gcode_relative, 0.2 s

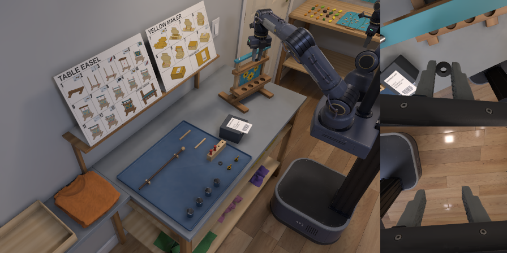R 126 -475 283, 0 0 -100, 0 -100 0, 50. L 532 116 314, 0 4 -100, -60 -80 -3, 20. Base. Camera -62 1449 1159, 45 -58 -69, -79 -61 0

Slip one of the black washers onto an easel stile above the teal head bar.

T1 G91 G1 X0.1 Y-0.3 Z-0.2
T2 G91 G1 X8.6 Y-46.3 Z14.9 A-0.4 B-0.5 C-1.3 S0.0
